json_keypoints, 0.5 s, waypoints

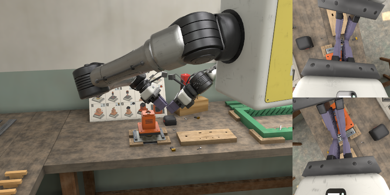R 444 125 153, 40 59 -71, 83 -56 -1, 12. L 466 157 163, -39 -58 -71, -83 56 -1, 8. Base. Camera -525 550 564, 90 -29 -32, -31 -95 -2
{"right": {"points": [396.4, 54.4, 237.9, 430.4, 133.9, 153.2, 457.2, 115.7, 153.0]}, "left": {"points": [512.2, 227.2, 248.4, 454.3, 164.8, 162.7, 477.2, 149.2, 163.0]}, "base": [0.0, 0.0, 0.000]}

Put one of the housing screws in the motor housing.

{"right": {"points": [368.9, 62.8, 273.2, 384.6, 115.0, 165.1, 411.3, 96.7, 165.0]}, "left": {"points": [547.8, 257.2, 281.4, 511.6, 223.4, 171.6, 527.3, 210.8, 172.2]}, "base": [-0.1, -0.1, 0.000]}
